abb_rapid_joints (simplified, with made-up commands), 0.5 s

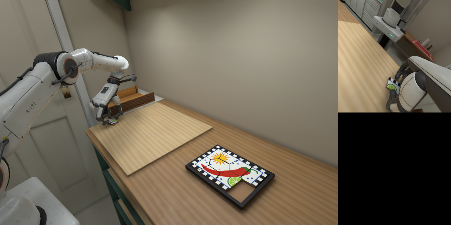R joints -27 63 45 -38 139 150, 578 304 19, -3 0 -100, -100 -6 3, 24, tips 23 35 154, 24 98 157, 9 62 105, -14 57 94, -30 56 84. Torso joints 503. Base. Camera 114 -495 455, 68 59 -44, 61 -78 -11
MoveAbsJ [-26.9,62.5,44.8,-38.0,138.9,150.4], v10, fine, tool0;
g_MoveTo 23.6;
Set_thumb [23.4,35.0,154.2];
Set_index [24.0,97.8,157.0];
Set_middle [9.2,62.1,105.3];
Set_ring [-13.9,57.1,93.8];
Set_little [-30.3,55.6,84.4];
Set_torso [503.1];
Set_base [0.0,0.0,0.0];

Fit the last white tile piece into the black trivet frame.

MoveAbsJ [-26.9,62.9,44.7,-37.5,138.1,150.8], v10, fine, tool0;
g_MoveTo 17.4;
Set_thumb [24.4,41.0,154.2];
Set_index [24.0,91.8,155.9];
Set_middle [9.2,62.1,105.4];
Set_little [-29.7,55.3,84.0];
Set_base [-0.1,-0.1,0.0];
